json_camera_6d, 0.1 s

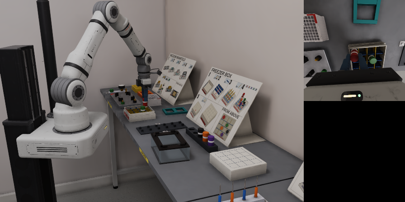R -39 -14 1731, 2 96 28, 30 26 -92, 24. Base. Camera 1410, -3 -96 -28
{"arm": {"position": [-0.039, -0.014, 1.731], "rotation": [0.952, -0.106, 0.286, 0.304, 0.260, -0.916], "gripper": 0.024}, "base": [0.000, 0.000, 0.000]}

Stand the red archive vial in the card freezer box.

{"arm": {"position": [-0.039, -0.009, 1.732], "rotation": [0.952, -0.107, 0.286, 0.304, 0.261, -0.916], "gripper": 0.020}, "base": [0.000, 0.000, 0.000]}
